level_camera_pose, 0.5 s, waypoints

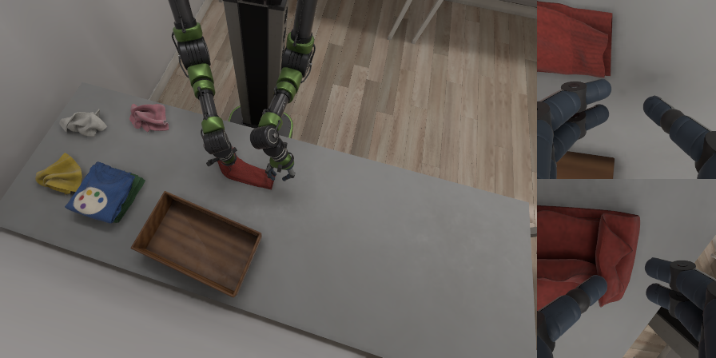R -185 995 488, -21 82 54, -50 -56 66, 31, tips 0 -25 145, 12 23 147, -12 23 146. L 49 953 354, -5 98 -17, 96 0 -27, 26, tips 0 22 146, 12 -21 147, -12 -21 147. Base. Camera 1835, 1 94 34, 100 -1 0
R454749372479582554450444566031t500500500i500500500m500500500 L512738338495598483596500473026t500500500i500500500m500500500 B500500500

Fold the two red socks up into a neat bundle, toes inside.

R454748372 L512738339495598483596500473026t500501500
